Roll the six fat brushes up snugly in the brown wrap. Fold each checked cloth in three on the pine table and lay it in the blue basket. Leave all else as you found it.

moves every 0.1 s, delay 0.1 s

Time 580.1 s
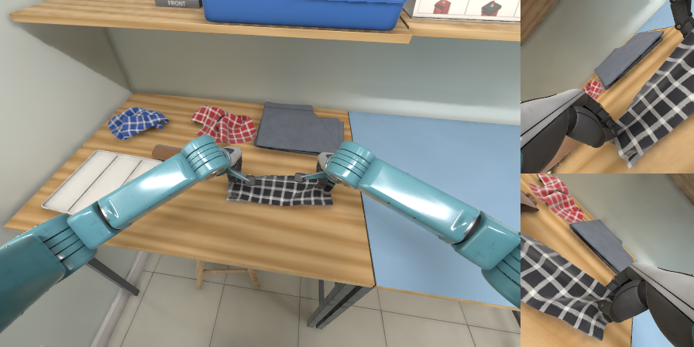C549 R546628353500600502516498599001t516542622i520558625m504559625e597582278 L488628359501600505485505401000t516459623i520444625m504445624e423593291 E509549

R501507507m500494498 L502508509499500500500
R501507508499500500500 L502508509
R501508507499500500500 L501508509499500501500
R501508507499500500500t502513495 L501508509
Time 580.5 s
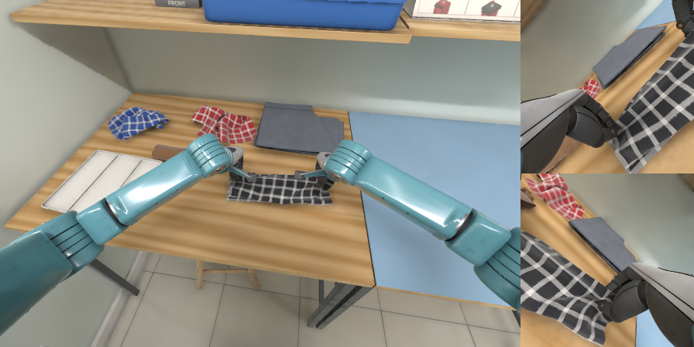C549 R547631356500600501516499599001t516542622i520558625m504558625e595582279 L488631362500600504485504401000t516459623i520444625m504445624e426593292 E509549

R501507506499500500500 L502507508499500500500
R501505506i500488496 L501506507499500500500
R501504504 L500504505499500500500
R501503503m500494497 L501503503
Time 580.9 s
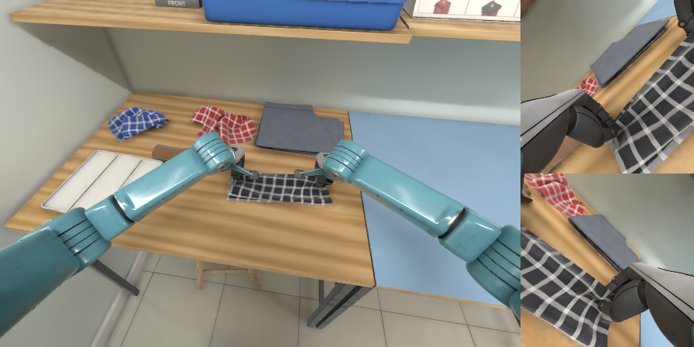C549 R547634359500600500516500599001t516542622i521558625m504558625e593582279 L489634366500600502485502401000t516459623i520444625m504445624e428592294 E509549

R500502501499500500500t501514495i500488495
L500501501
R500499500500500500500
Rm501493497
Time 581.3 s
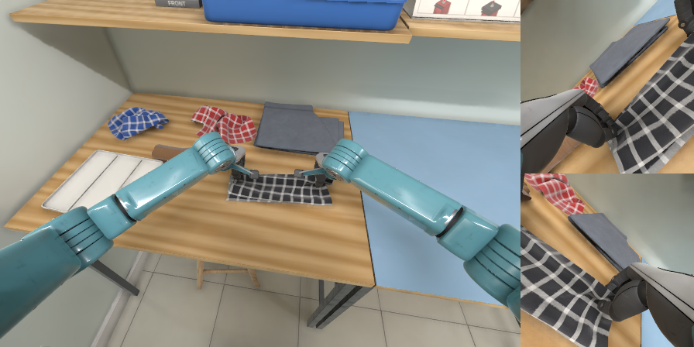C549 R547634359500600499516501599001t516542622i521558625m504558625e592582280 L489634366500600503485502401000t516459623i520444625m504445624e429592294 E509549

R500500500i499487495
Li500514494
Rm500493497 Lt501488495i500508496m500501499
Lt500504499i501496499m500492500
Lt499515501i501488500m500487501
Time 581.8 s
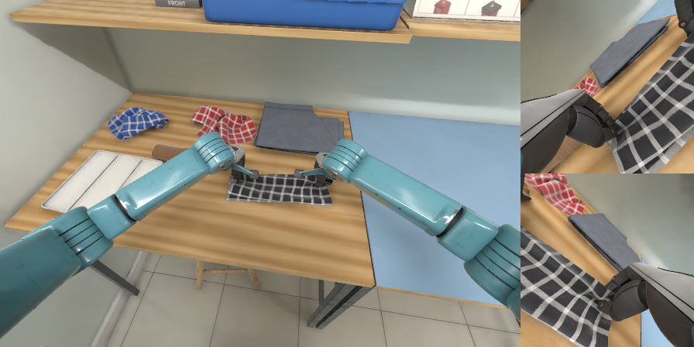C549 R547634359500600499516501599001t516542622i522558625m504558625e592582280 L489634366500600503485503401004t516461623i521442624m504441624e429592294 E509549

Rt501515494 Lt499518501i501486501m500487501
Lm500492501
Lt500506500i500496500m500497500
Lt500501500
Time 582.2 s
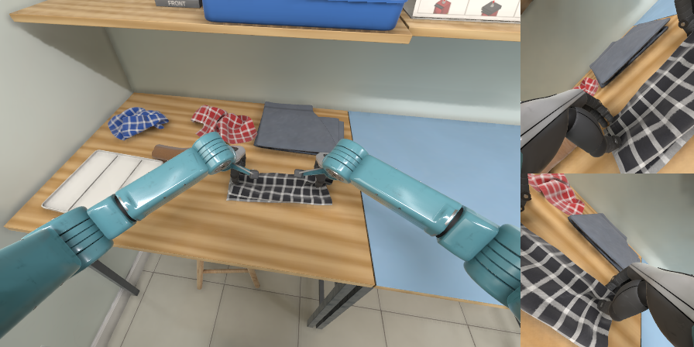C549 R547634359500600499516501599001t516542622i522558625m504558625e592582280 L489634366500600503485502401031t515476624i521430625m504430625e429592294 E509549

Li500501500
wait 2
L501496500499500500500t500507500i500493500m500493500
L501492501t500509500i500491500m500491500
L501486503499501500500
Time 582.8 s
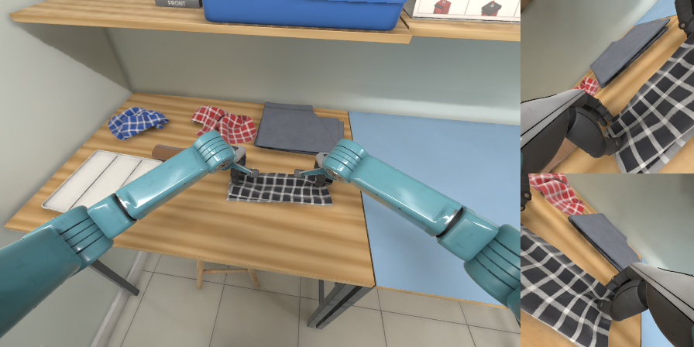C549 R547634359500600499516501599001t516542622i522558625m504558625e592582280 L489632366500600501485501401044t515483624i521424625m504423625e429592294 E509549

L502482504498501500500
L502484503
L501490502
L500495501
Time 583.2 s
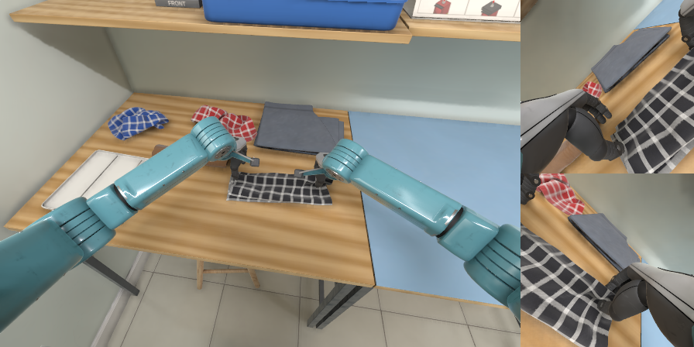C549 R547634359500600499516501599001t516542622i522558625m504558625e592582280 L490626367500600500484500401048t515485624i521422625m504421625e430589297 E509549

hold
hold
L501503501499500500500i500499500
L502506502
L503510503498499500500
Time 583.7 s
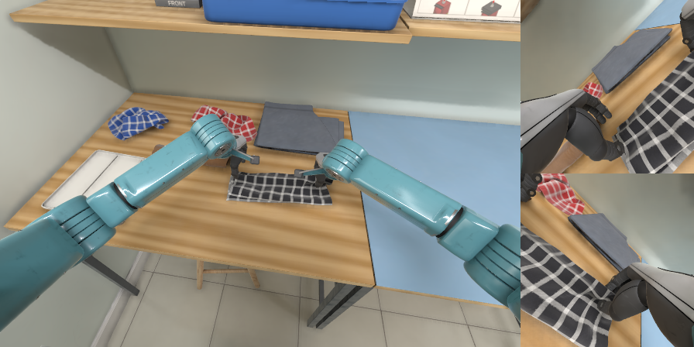C549 R547634359500600499516501599001t516542622i522558625m504558625e592582280 L490628368500600499484499401049t515485624i521421625m504421625e431589297 E509549

L503514504
L503516503499500500500
L501516502499500501500
L501512501
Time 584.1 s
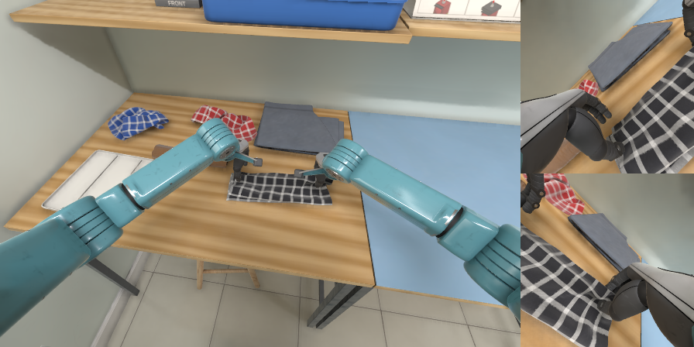C549 R547634359500600499516501599001t516542622i522558625m504558625e592582280 L491634369499600497485497401049t515485624i521421625m504421625e433590297 E509549

L501508500
L500504500
hold
hold
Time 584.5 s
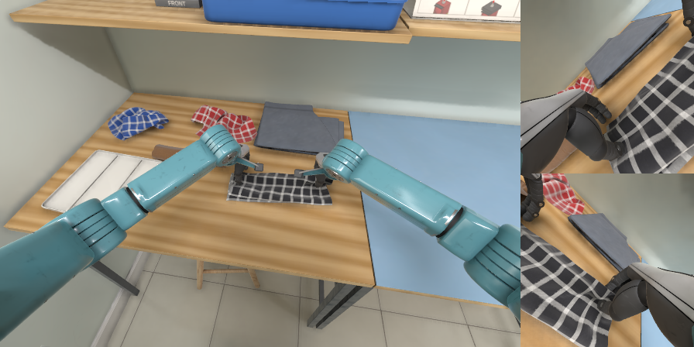C549 R547634359500600499516501599001t516542622i522558625m504558625e592582280 L491636369499600497485497401049t515485624i521421625m504421625e434591297 E509549

L500500500
L500502500
L500503499
L500504499
L500503500
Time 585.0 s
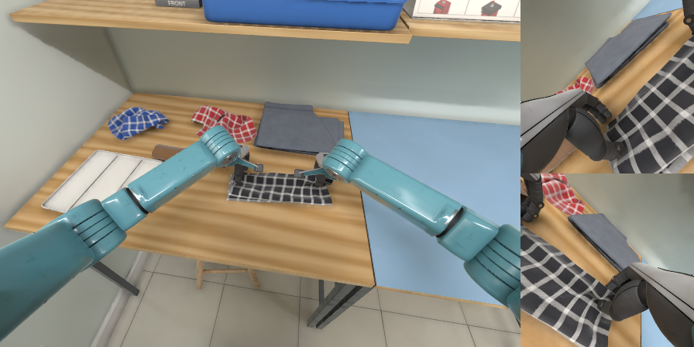C549 R547634359500600499516501599001t516542622i522558625m504558625e592582280 L491637369499600497485497401049t515485624i521421625m504421625e434591296 E509549

L500504500t500501501
hold
L499504500
hold
L499505499t501500500
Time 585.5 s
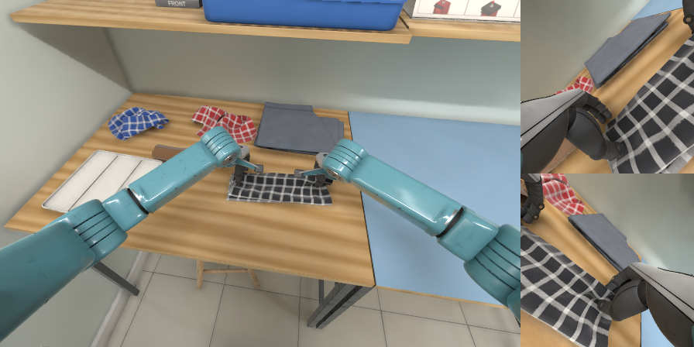C549 R547634359500600499516501599001t516542622i522558625m504558625e592582280 L491637369499600496485496401049t514485624i521421625m504421625e434591297 E509549

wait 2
Lt501498500i500501500
L499504498t501493500i500504500m500502500
Lt501500500i500500501m501500500
L499504498t501494500i500503500m500502500
L499504498t501498500m500502500
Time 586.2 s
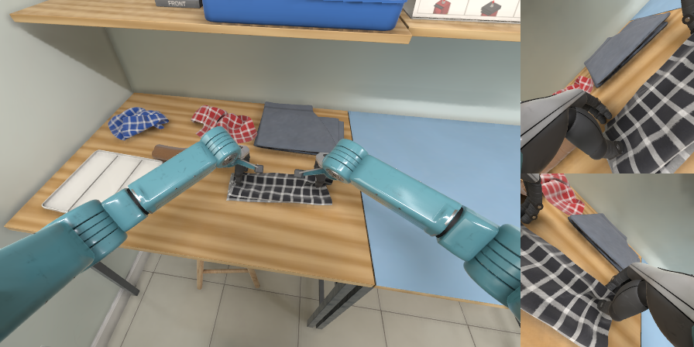C549 R547634359500600499516501599001t516542622i522558625m504558625e592582280 L491637369499600496485496401046t515483624i521423626m504422625e434591296 E509549

L499504497t501498500m500501500
Lt501493499i500505499m500502499
L499504498t502486498i500509499m500505499
L499504498t502482497i499511498m500506499
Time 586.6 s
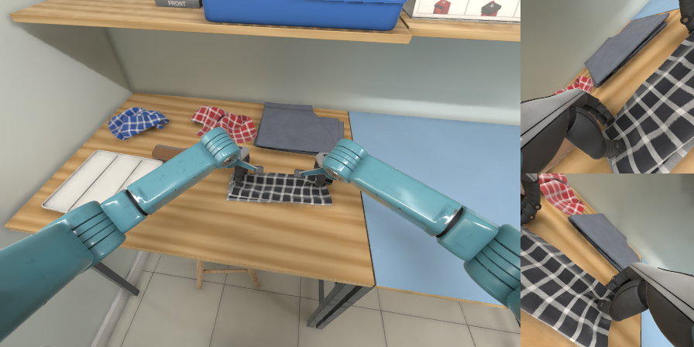C549 R547634359500600499516501599001t516542622i522558625m504558625e592582280 L491637368499600496485496401039t514480624i521428625m504425625e434592296 E509549

L499504498t502484496i499510498m500506499
L499504498t501488497i500508498m500506499
L500503498t500492498i500506499m500505499
L500502497i500505500m500504500
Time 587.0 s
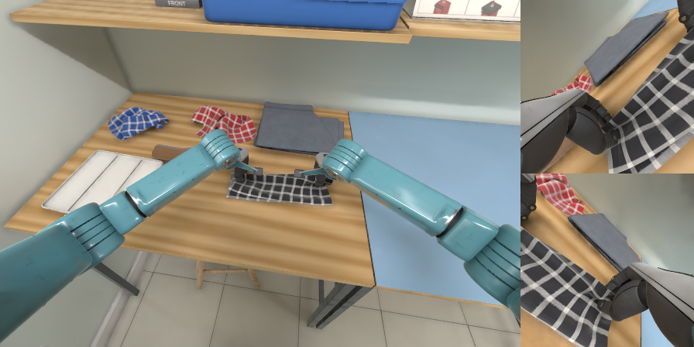C549 R547634359500600499516501599001t516542622i522558625m504558625e592582280 L491638367499600497485497401011t516462620i521440622m504433623e433592295 E509549

L499503498t500495499i500504500m500504500
L499504498t500495499i500504499m500504500
Li500505499m500504500
L499504497t501494499i500505499m500504500
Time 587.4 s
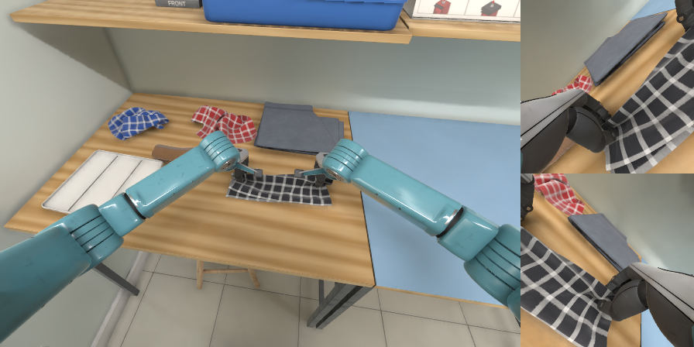C549 R547634359500600499516501599001t516542622i522558625m504558625e592582280 L491638366500600497485497401005t516460620i521442623m504437624e433593295 E509549

L499504497i500506499
L499505497t501494499m500504500
L499505497t500493498i500507498m500504499
L499505496i499508498m500504499
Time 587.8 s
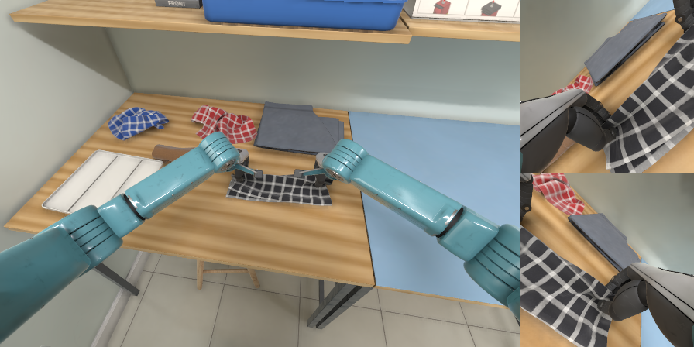C549 R547634359500600499516501599001t516542622i522558625m504558625e592582280 L491638366500600498485498401004t516459621i521442624m504439624e432593294 E509549

L499505496t501492498m500504499
L499505496
Lt501491497i500509497m500504498
L498505497t501491497m500505499
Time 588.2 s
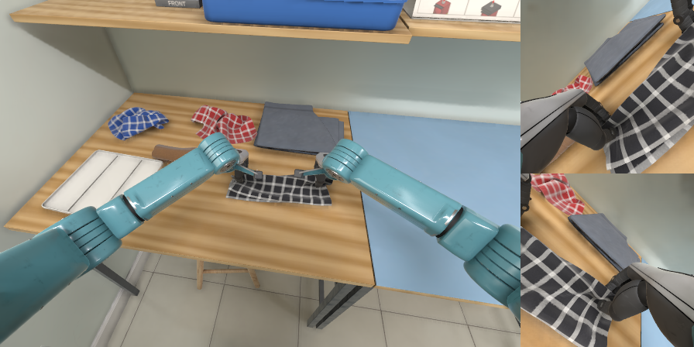C549 R547634359500600499516501599001t516542622i522558625m504558625e592582280 L491638365500600498485498401003t516459622i520442624m504440624e432593294 E509549

L498505496
hold
Lt501490496i499510497
L499506498
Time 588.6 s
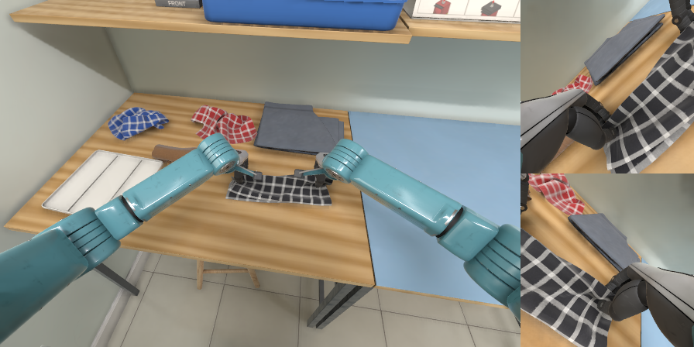C549 R547634359500600499516501599001t516542622i522558625m504558625e592582280 L491637365500600497485497401002t516459622i520443624m504442624e431593294 E509549

hold
L499505498
Lm500504498
Lt501489496
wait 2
R500497500 L499502498
R499493499501500500500 L499498497500500500500i500510496
R499488497502499500500 L498491497501500500500
R498484495503499499500 L498483496502500500500
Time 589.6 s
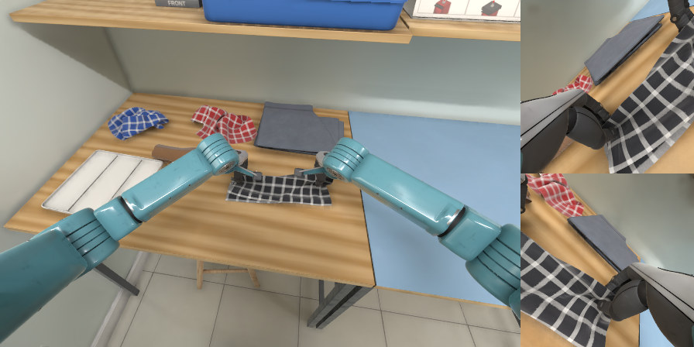C549 R547630358500600501515499599001t516542622i522558625m504558625e594582279 L490635363500600498485498401002t516459622i521443624m504442624e430593293 E509549

R498480493504500499500e509494500 L499477496504500499500
R498478492504500499500 L498475495505500499500
R498478492504500499500 L497475495505500499500
R498477493504500499500 L497474495505500499500
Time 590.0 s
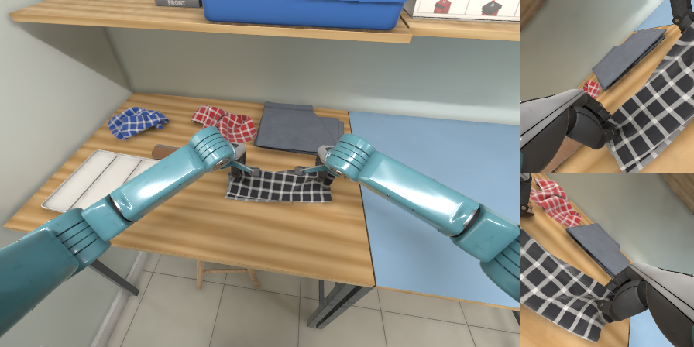C549 R546622355501600507515493599001t516542622i522558625m504559625e597580279 L490625362501600505485505401002t516459622i521443624m504442624e427592293 E509549

R497477494505500500500 L497475495505500500500
R498476495505500500500 L498475496505500500500
R498477496505500499500 L498474497505500499500
R498477496505500499500 L497474498505500499500
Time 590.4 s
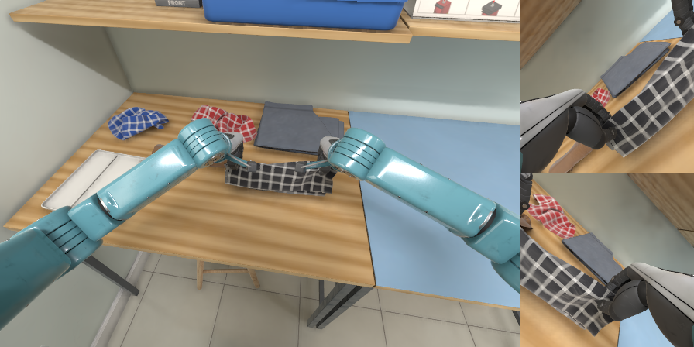C549 R545611353502599515515485598001t516542622i522558625m504559625e599578279 L488613360502599513485513402002t516459622i521443624m504442624e424591293 E509549

R497476497505500499500 L497475499506500499500e493493504
R497476497505500499500 L498475499506500499500
R498479498504500499500e502491504 L498477499505500499500
R499482498503500499500 L499479499504500499500
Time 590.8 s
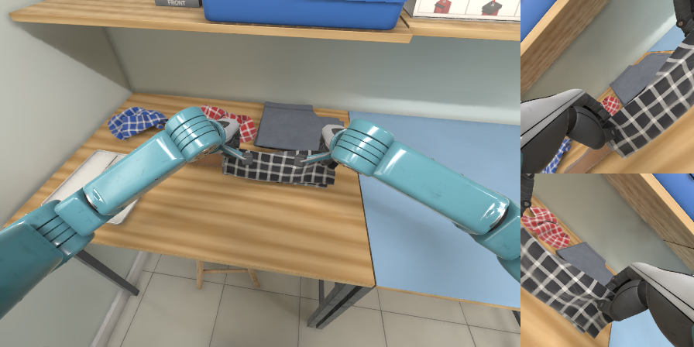C549 R544601352503598522515478596001t516542622i522558625m504559625e601575280 L487603360504598521485522403002t516459622i521443624m504442624e421588295 E509549

R499486498503500500500 L499485499503500500500
R499491499 L499491499502500500500
R500496500501500500500 L500495500
R500499500
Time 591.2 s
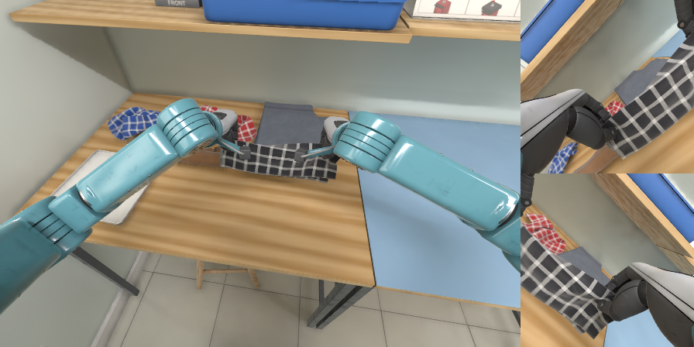C549 R544598352503597524515476596001t516543622i522558625m504559625e601574280 L487599360504597524485524404002t516459622i521443624m504442624e421587295 E509549

hold
hold
hold
R500500500
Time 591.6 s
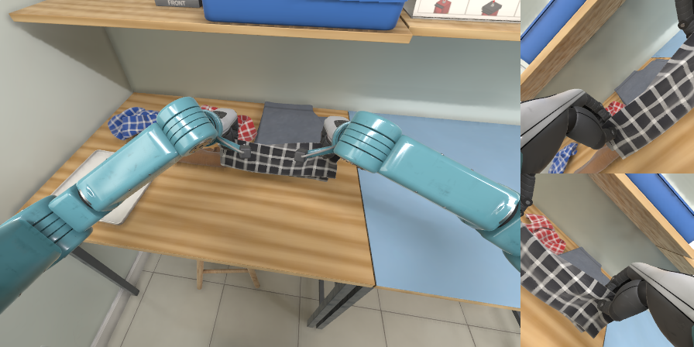C549 R544598352503597524514475596001t516543622i522558625m504559625e601574280 L487599360504597524485524404002t516459622i521443624m504442624e421587295 E509549

hold
hold
hold
hold
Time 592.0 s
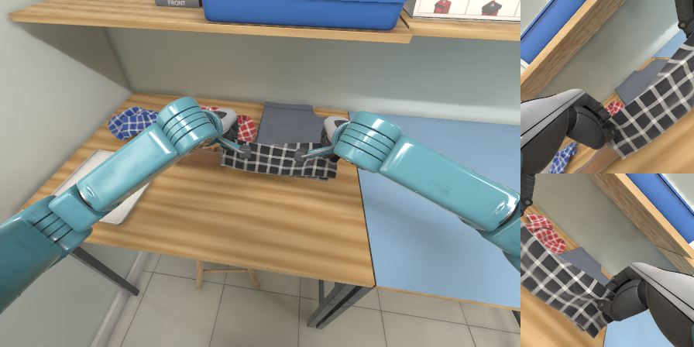C549 R544598352503597524515475596001t516543622i522558625m504559625e601574280 L487599360504597524485524404002t516459622i521443624m504442624e421587295 E509549

hold
hold
hold
hold
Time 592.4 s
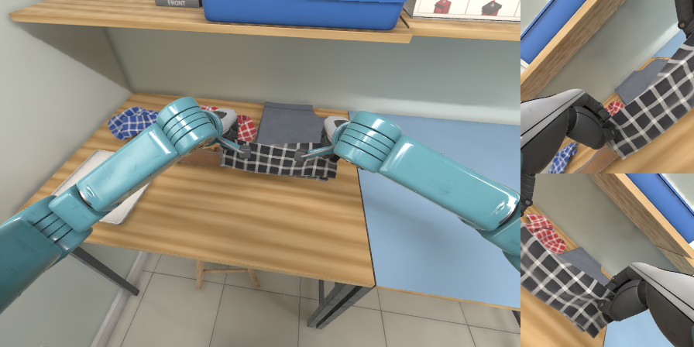C549 R544598352503597524515475596001t516543622i522558625m504559625e601574280 L487599360504597524485524404002t516459622i521443624m504442624e421587295 E509549

hold
hold
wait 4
R500496500501500499500 L500496500501500500500
R499491499502501499500 L499490500502500500500
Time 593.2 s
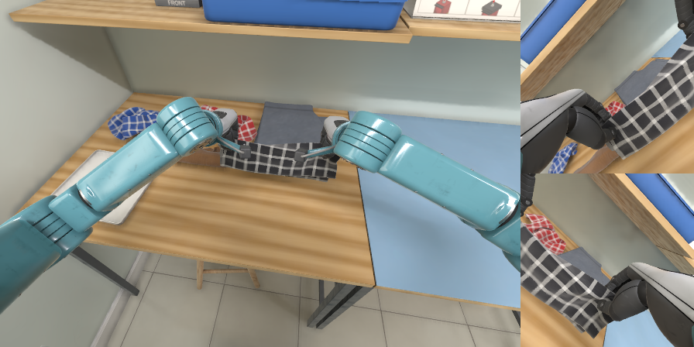C549 R544597352503597524515475596001t516543622i522558625m504559625e601574280 L487599360504597524485524404002t516459622i521443624m504442624e421587295 E509549

R498484499504501499500 L499483500504500499500
R498477499505500499500 L499477500505500499500
R498472499506500499500 L499472500506500499500
R499470499506500499500 L498469500506500499500
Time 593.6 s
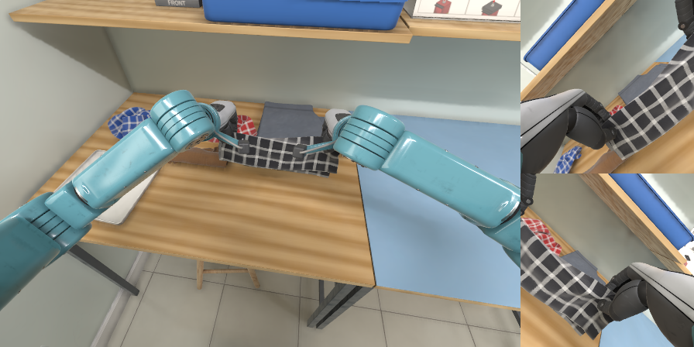C549 R543590352505595530515469594001t516543622i522558625m504559625e601571282 L487591360505595530485530406002t516459622i521443624m504442624e421585297 E509549

R499469499506500499500e501486506 L498468500506500499500
R499468499506500499500e501485506 L499468499507500499500
R499468499507500499500e500486506 L500467499507500499500
R499468499507500499500 L500467499507500499500
